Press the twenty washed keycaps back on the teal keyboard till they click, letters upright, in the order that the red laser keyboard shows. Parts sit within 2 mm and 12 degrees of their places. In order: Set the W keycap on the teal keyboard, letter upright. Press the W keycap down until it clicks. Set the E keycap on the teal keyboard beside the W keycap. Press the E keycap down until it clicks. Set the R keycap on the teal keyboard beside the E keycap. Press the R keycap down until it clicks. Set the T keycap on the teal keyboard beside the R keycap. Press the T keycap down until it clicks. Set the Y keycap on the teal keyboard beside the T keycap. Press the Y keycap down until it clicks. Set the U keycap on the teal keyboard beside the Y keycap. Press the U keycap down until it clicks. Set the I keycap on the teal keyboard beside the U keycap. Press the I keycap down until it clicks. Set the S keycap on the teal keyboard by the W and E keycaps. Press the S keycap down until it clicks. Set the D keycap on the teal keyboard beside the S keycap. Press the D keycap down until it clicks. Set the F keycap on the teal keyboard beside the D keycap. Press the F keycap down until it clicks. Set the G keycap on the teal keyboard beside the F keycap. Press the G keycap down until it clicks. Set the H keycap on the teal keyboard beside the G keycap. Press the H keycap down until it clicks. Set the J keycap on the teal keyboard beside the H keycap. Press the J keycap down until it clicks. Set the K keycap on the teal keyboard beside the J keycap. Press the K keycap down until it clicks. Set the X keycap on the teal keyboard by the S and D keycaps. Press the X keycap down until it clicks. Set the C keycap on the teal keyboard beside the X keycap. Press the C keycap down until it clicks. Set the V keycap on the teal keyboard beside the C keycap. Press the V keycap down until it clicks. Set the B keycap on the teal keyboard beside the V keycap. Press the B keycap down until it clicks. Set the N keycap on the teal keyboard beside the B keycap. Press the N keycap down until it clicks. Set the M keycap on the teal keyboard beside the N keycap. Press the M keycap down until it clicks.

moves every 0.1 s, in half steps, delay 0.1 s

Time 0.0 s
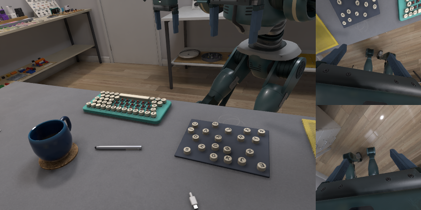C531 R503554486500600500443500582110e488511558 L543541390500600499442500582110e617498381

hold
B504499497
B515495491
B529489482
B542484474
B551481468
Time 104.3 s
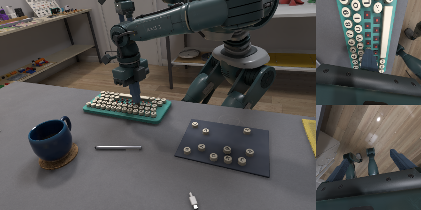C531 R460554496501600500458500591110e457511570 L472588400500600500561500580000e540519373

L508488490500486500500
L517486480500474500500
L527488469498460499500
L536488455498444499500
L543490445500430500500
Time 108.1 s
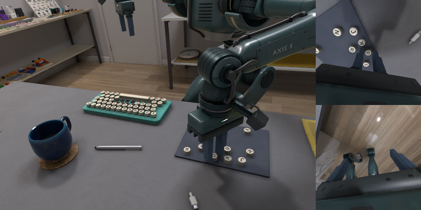C531 R460554496501600500458500591110e457511570 L523594339499600499412499452023e592526365

hold
hold
hold
hold
L500486500
L498470499
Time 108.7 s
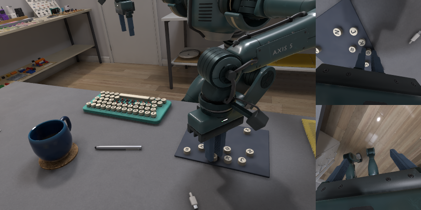C531 R460554496501600500458500591110e457511570 L523594339500600499412499452015e592526365

L494462504500508500500
L489466513500520500500
L479470525498536499500
L472476535498550499500
L463482543500564500500e478486497
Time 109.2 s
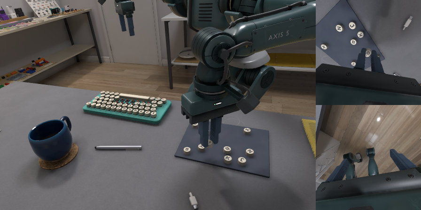C531 R460554496501600500458500591110e457511570 L519585342499600498405499469015e592525365

L457490549502574501500e468480496
L453494554500580500500e466488495
L452498556500582500500e463490496
L452502556500584500500e459490497
L450500555500586500500e456488498
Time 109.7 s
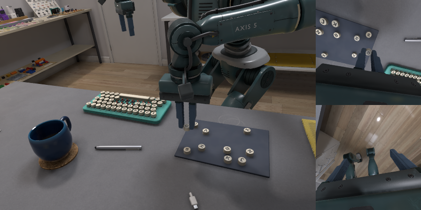C531 R460554496501600500458500591110e457511570 L508583356499600499408499538015e584521364

L452500558500586500500e452492499
L452500558500584500500e451490501
L452500556500584500500e451490503
L450500555500586500500e446490505
L450500555500586500500e445492507
